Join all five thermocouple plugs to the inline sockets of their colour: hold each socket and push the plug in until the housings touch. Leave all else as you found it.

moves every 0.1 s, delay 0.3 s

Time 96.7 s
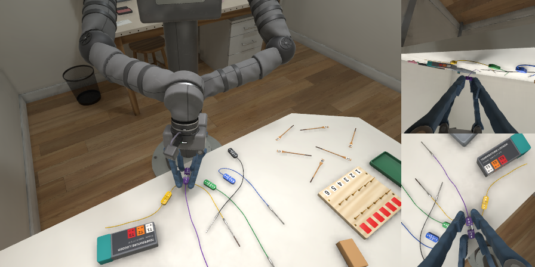C546 R488640334497596472400499510014e427578407 L489638344494538408600501494015e568595438

R500500503
R500500504
R500500504
R500501504
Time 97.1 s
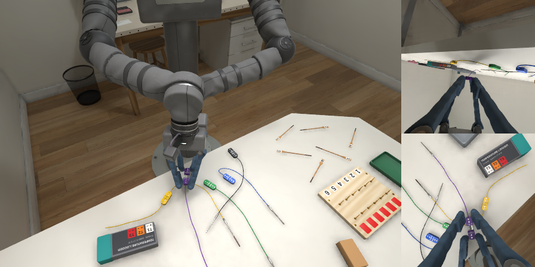C546 R488640334497596472400499510014e428578407 L489638344494538408600501493015e568595438

R500501504
hold
hold
hold
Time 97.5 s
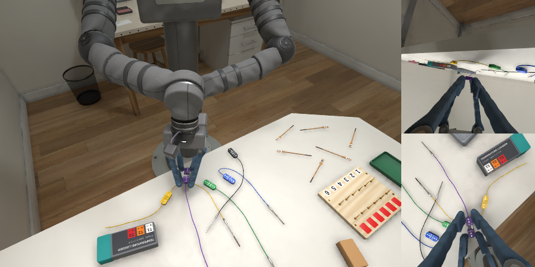C546 R488640335497596472400499510014e426578407 L489638344494539408600501493015e568595438

R501500502 L500499497
R501501503 L501499496
R501501504
hold
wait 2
